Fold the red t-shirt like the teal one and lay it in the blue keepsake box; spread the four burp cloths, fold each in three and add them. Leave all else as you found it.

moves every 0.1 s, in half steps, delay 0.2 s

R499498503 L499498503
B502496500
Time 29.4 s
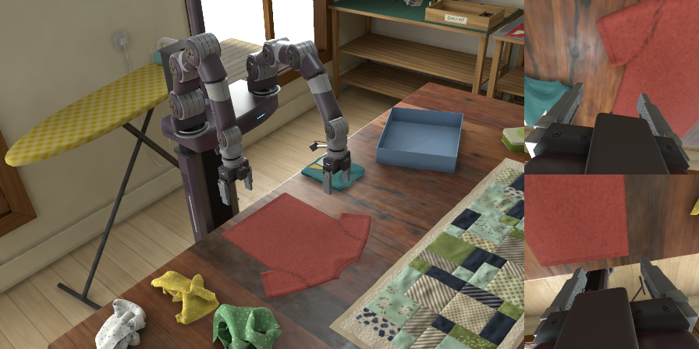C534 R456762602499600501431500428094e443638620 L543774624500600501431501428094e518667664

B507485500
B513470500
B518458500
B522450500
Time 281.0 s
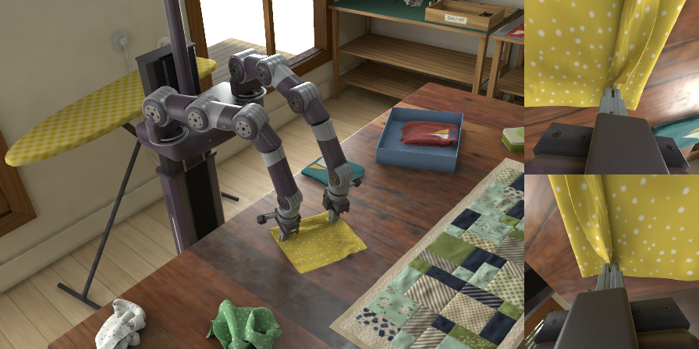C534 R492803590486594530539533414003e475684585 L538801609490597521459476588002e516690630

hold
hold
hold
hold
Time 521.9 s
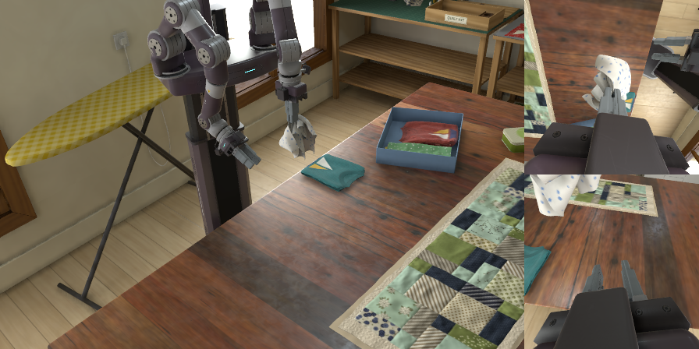C534 R472750628566554448451477416034e446652649 L507703620500600500438500578003e498598669

R502488484487500501500 L499498503500532500500
R502488484487498501500 L498498501500532500500
R502488484488498499500 L499498503500532500500
R505488487498490495500 L499498503500532500500
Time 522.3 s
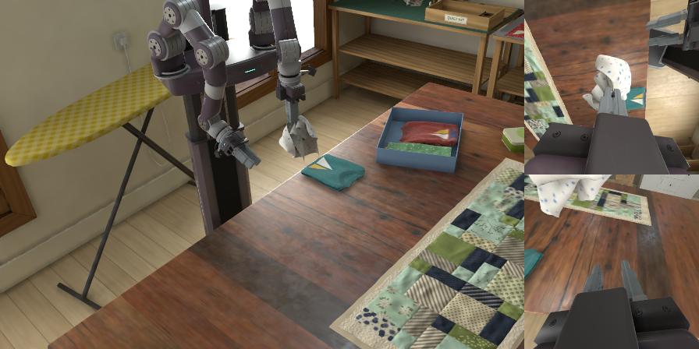C534 R472747625567549444452470417034e445652647 L507703620500600500459500591003e498598669

R506488489505482491500 L499498503500532500500
R508488488508478490500 L498498501500534500500
R508488488508476488500 L498498501499534498500
R508488490508476488500 L499498503499532498500
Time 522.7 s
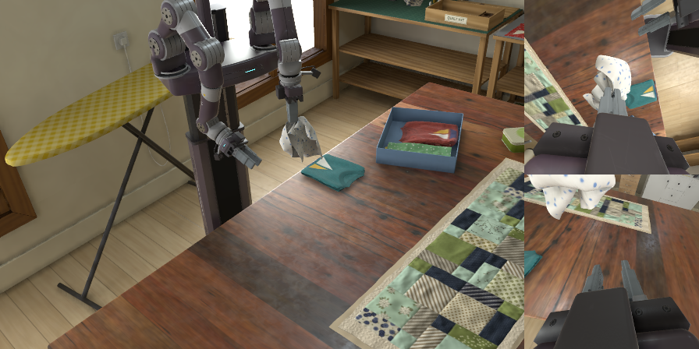C534 R474745622573546450458472414034e439651640 L507703620500600500481500598003e498598669

R510486489508476490500 L499498503500532500500
R512486488508476490500 L499498503500532500500
R514488487508476490500 L499498503500534500500
R512488488508476490500 L499498503500534500500
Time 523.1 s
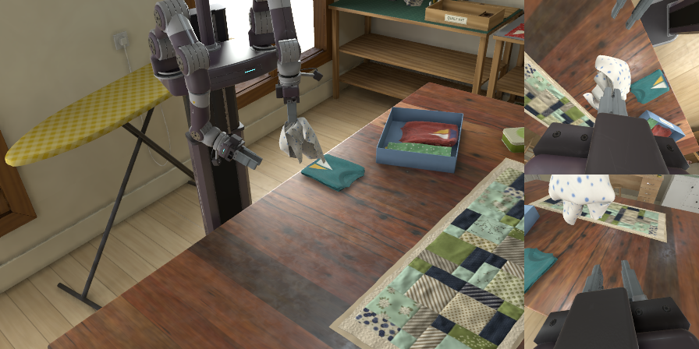C534 R476743619584542466472480406034e430650631 L507703620500600500506500600003e498598669

R514486487508476488500 L499498503500532500500
R514486487508476488500 L499498503500532500500
R516484486508476490500 L499498503500532500500
R516484486508476490500 L502498504500534500500
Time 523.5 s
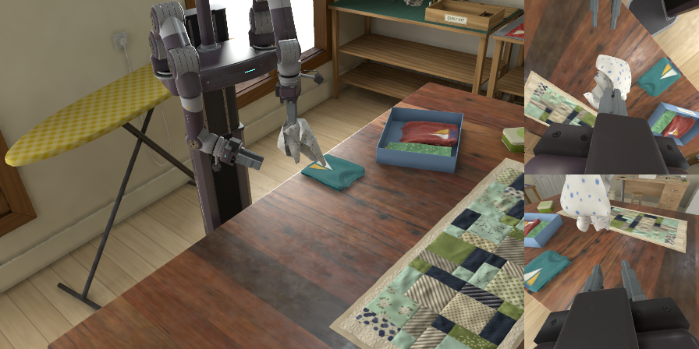C534 R479741616592536483487488402034e425651625 L507703620500600500529500596003e498598669

R516486486508476490500 L502498504499534498500
R518486486508478490500 L501498502497532499500
R518484486508478490500 L499498503498532501500
R518482486508476490500 L499498503500532500500
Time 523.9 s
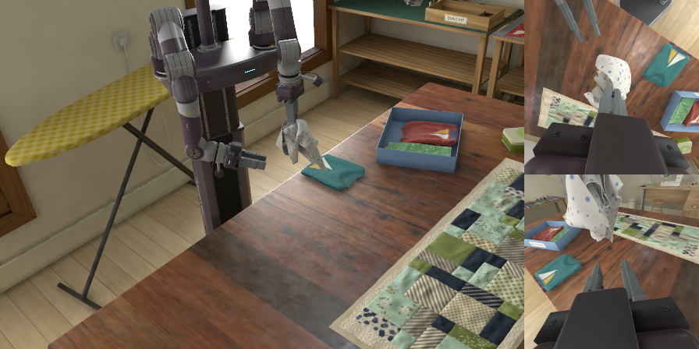C534 R483738612596529501503495400034e423653621 L507703620500600500552500585003e498598669

R518484486508478490500 L499498503500530500500
R512490492506486493500 L499498503500520500500
hold
hold
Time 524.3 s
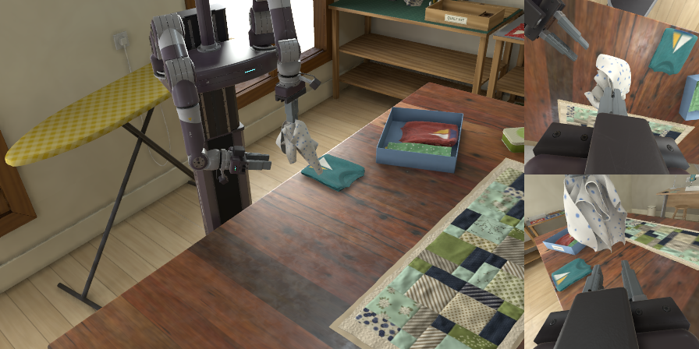C534 R487735609596521518519500402034e424657618 L507703620500600500569500572003e498598670

L500498504
hold
hold
hold
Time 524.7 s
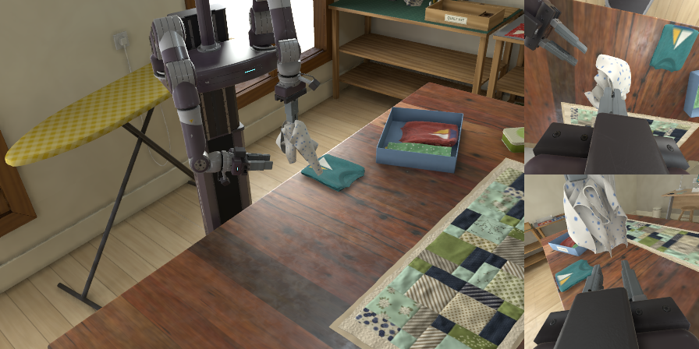C534 R487735609596521519520500402034e424657618 L507703620500600500570500571003e498598670

hold
hold
R499498503
hold
